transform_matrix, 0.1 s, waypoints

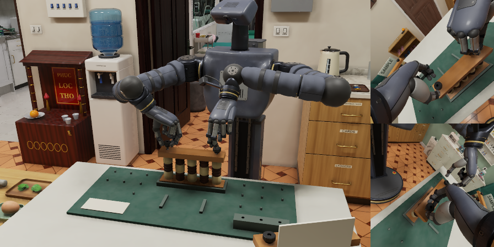R 533 -93 163, 0 0 -100, -45 89 0, 18, tips 16 29 124, 24 63 125, 6 61 125, -10 43 56, -22 42 51. L 499 70 181, 0 0 -100, -100 1 0, 37, tips 15 -21 124, 24 -72 125, 6 -73 126, -10 -40 66, -21 -39 60. Base. Camera 1493 432 630, -85 -40 -35, -43 90 -2
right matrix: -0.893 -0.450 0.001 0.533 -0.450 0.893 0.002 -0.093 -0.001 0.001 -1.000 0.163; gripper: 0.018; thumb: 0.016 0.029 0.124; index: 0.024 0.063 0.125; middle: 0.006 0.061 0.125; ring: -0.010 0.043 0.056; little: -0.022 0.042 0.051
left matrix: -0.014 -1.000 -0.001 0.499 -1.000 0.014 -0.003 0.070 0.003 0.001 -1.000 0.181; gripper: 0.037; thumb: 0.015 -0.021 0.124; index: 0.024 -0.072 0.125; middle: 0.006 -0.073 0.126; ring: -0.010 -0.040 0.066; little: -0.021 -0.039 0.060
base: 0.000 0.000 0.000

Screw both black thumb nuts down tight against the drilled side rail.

right matrix: -0.895 -0.445 0.005 0.533 -0.445 0.895 -0.001 -0.093 -0.004 -0.004 -1.000 0.159; gripper: 0.004; thumb: 0.017 0.043 0.120; index: 0.022 0.055 0.122; middle: 0.006 0.055 0.123
left matrix: -0.016 -1.000 0.000 0.499 -1.000 0.016 -0.002 0.070 0.002 0.000 -1.000 0.180; gripper: 0.036; index: 0.024 -0.073 0.125; little: -0.021 -0.039 0.059
